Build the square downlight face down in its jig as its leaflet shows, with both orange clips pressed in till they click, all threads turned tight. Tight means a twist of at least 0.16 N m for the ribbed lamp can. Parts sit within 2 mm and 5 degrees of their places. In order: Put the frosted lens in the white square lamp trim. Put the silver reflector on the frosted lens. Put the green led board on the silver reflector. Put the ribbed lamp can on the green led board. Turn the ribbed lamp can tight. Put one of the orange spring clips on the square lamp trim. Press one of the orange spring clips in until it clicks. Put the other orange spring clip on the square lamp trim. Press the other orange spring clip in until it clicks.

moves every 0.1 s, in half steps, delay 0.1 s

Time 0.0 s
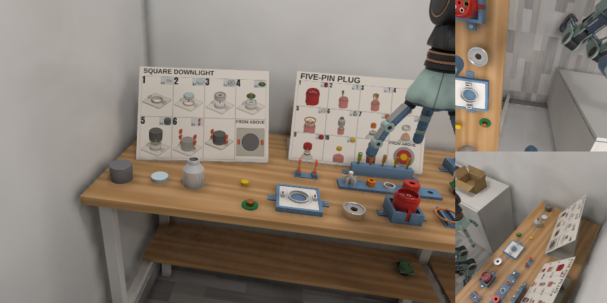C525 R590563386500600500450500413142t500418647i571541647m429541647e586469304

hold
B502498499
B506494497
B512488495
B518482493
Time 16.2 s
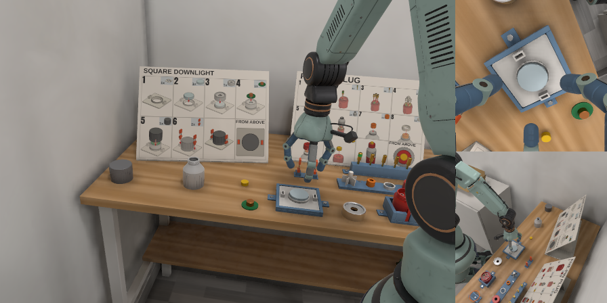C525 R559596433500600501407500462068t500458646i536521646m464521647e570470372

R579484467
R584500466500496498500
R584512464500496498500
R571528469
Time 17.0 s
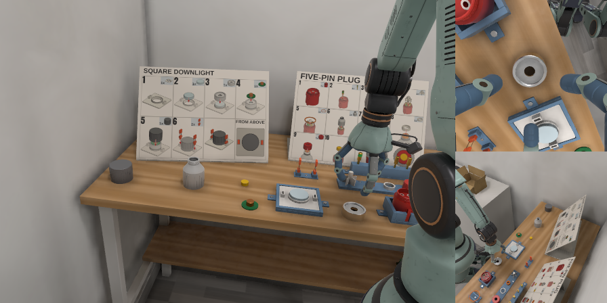C525 R586602422500600500409500459068t500458646i536521646m464521647e575470373

R500520498
R500508500500500500500
hold
hold
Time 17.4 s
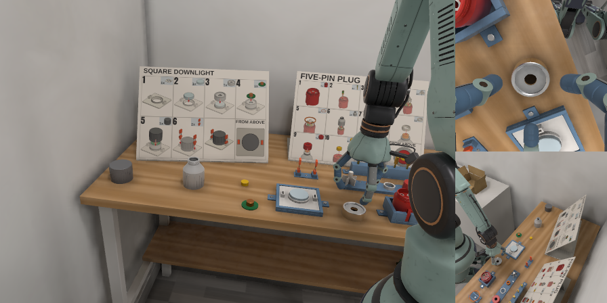C525 R586606422500600500409500458068t500458646i536521646m464521647e575471375

R500512500
R500524498
R500540498
R502548500
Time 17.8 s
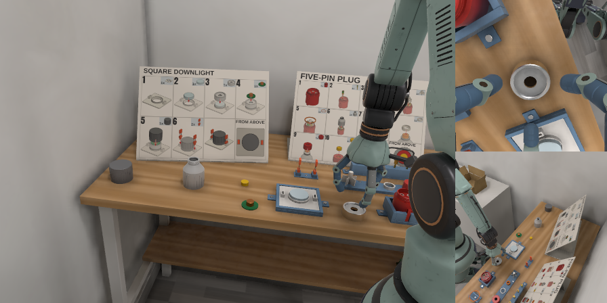C525 R586610422500600500409500458068t500458646i536521646m464521647e575473381

R502546500
R500534500
R500522500
R500510500
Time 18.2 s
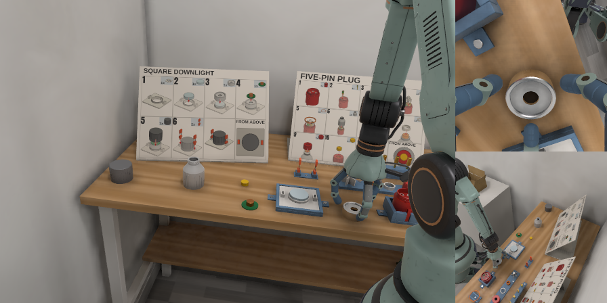C525 R586619422500600500409500458068t500458646i536521646m464521647e575477389

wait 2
R500500500
hold
Rt500505500i496498500m504497500
hold
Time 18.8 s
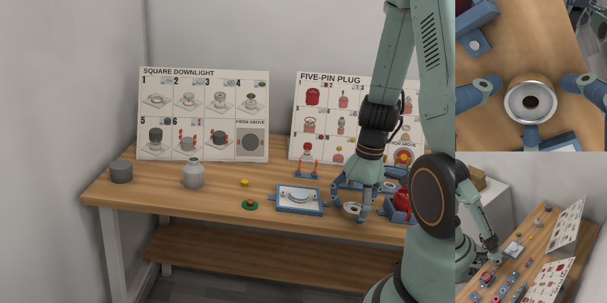C525 R587620422500600500409500458067t500459647i536521646m464521647e575477390

Rt500505500m504497500
Rt500505500i496498500m505498500
Rt500505500i496498500m505498500
Rt500505500i496498500m505498500
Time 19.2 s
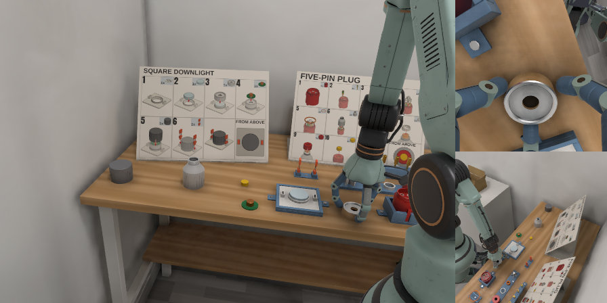C525 R586620422500600500409500458054t500466647i531518646m470518647e575477390

Rt500505500i496498500m504497500
Rt500502499i497498499m503498499
Rt500507497i491494497m510494496
Rt500512496i485491495m516491494
Rt500513496i483491494m517490493
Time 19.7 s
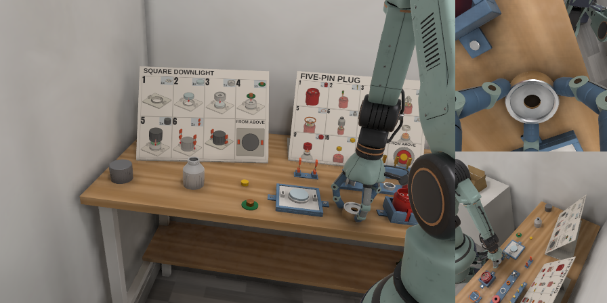C525 R586620422500600500409500458050t500468646i530517646m472516646e575477390

R500492500
R500480500
R500460498
R500440500
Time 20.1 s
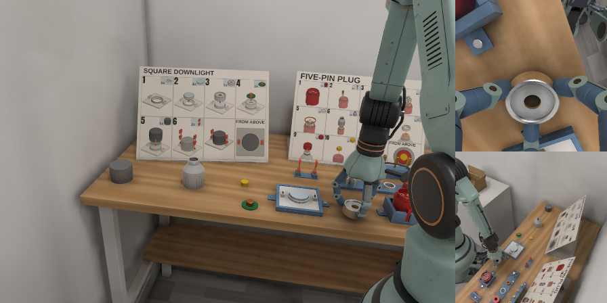C525 R586615422500600500409500458049t500469646i529517646m472516646e575474384

R496420501500502500500
R487406505500504500500
R461414516
R436432526498502500500
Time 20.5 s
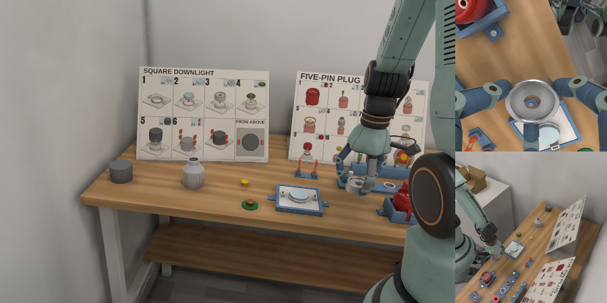C525 R584599423500600501408500460049t500469646i529517646m472516646e574469370

R415460538498504500500
R405488540
R403514539500502502500
R414534536500504502500
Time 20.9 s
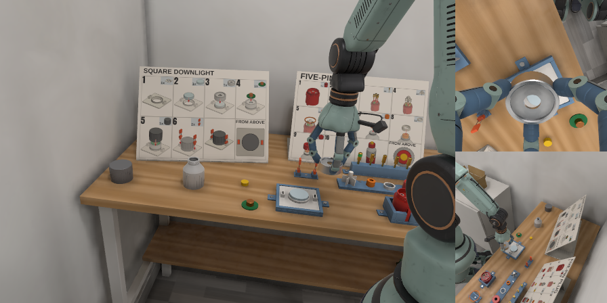C525 R566592430501600500408501462049t500469646i529517646m472516646e572469366

R438556527
R463570516502502502500
R484566507502502502500
R496552501
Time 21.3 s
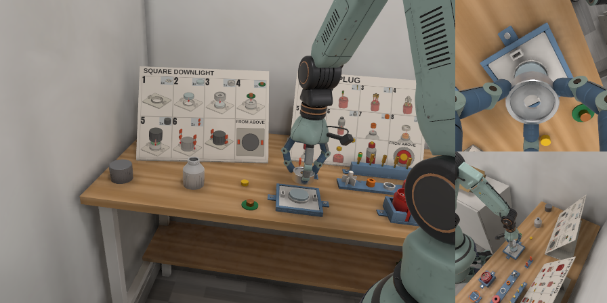C525 R554605435501600500407501464049t500469646i529517646m472516646e566475382

R500534500
R500520500
hold
hold
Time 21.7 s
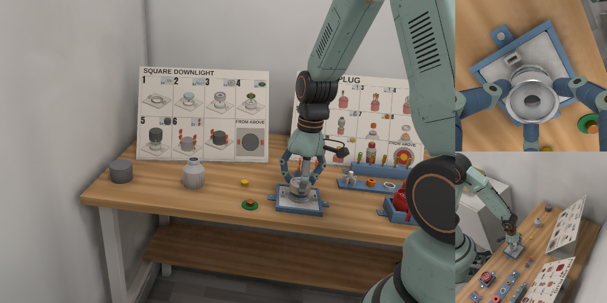C525 R554610435500600500407500464049t500469646i529517646m472516646e564477386

hold
R502502500
R502504502
R500506502
R500508502
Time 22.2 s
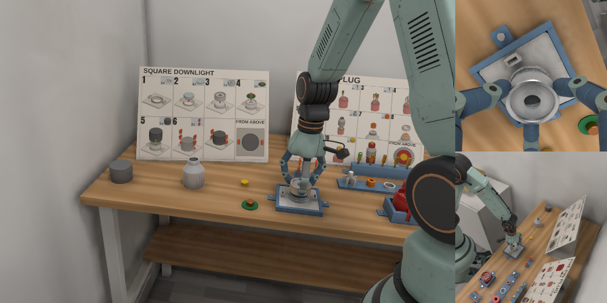C525 R554611435500600500407500464049t500469646i529517646m472516646e564477386

R500510502
R500510502
R500510500
R500510500
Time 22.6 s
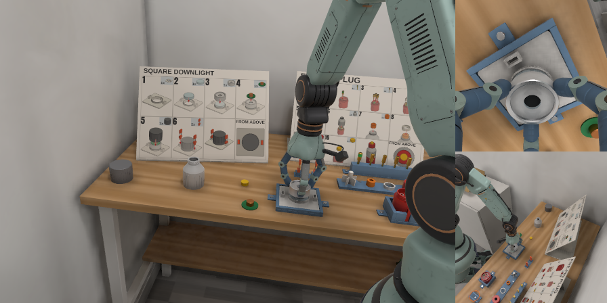C525 R554613436500600500407500464049t500469646i529517646m472516646e564479388

R500510500
R500510500
R500508500
R500500500
